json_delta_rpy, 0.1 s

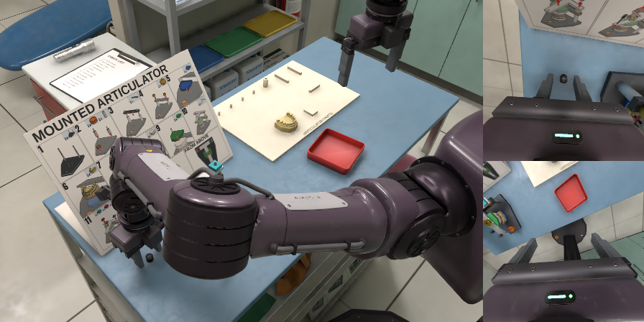R 373 48 325, 0 0 -100, 0 -100 0, 110. L 359 555 22, 0 0 -100, 43 -90 0, 40. Base. Camera -145 595 791, 62 -32 -72, -44 -90 1

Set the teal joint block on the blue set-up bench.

{"left": {"position": {"x": 1.1, "y": -2.2, "z": 17.6}}}
